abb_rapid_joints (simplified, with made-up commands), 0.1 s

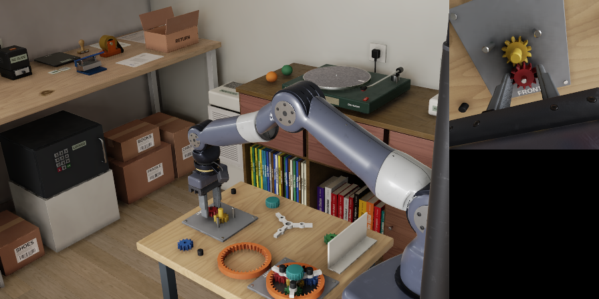R joints -16 73 37 0 70 -1, 680 177 828, 0 0 -100, -29 96 0, 39. Torso joints 508. Base. Camera -570 826 1670, 79 -44 -43, -52 -85 -7
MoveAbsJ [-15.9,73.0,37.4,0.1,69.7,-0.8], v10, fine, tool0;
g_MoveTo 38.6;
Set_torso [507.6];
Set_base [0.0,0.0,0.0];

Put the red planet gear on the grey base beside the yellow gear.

MoveAbsJ [-15.9,73.4,37.4,0.1,69.3,-0.8], v30, fine, tool0;
g_MoveTo 28.8;
Set_base [0.0,0.1,0.0];
